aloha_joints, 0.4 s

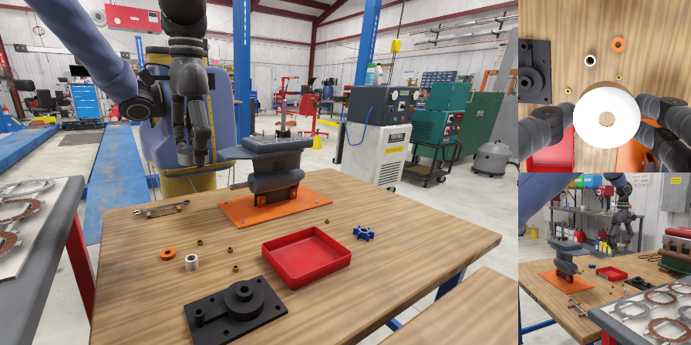R joints 141 28 -131 106 -67 39 -20, 729 -185 258, -1 0 -100, -100 2 1, 54, tips 0 -38 176, 15 38 178, -15 38 178. Torso joints 442. Camera 1212 -310 384, -81 48 -33, 50 87 2
[2.462, 0.494, -2.283, 1.843, -1.172, 0.681, -0.351, 0.35, 0.000, -0.038, 0.176, 0.015, 0.038, 0.178, -0.015, 0.038, 0.178, 0.442]

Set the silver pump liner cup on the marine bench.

[2.347, 0.593, -2.294, 1.817, -1.205, 0.546, -0.461, 0.26, 0.000, -0.022, 0.172, 0.015, 0.026, 0.175, -0.015, 0.026, 0.176, 0.443]
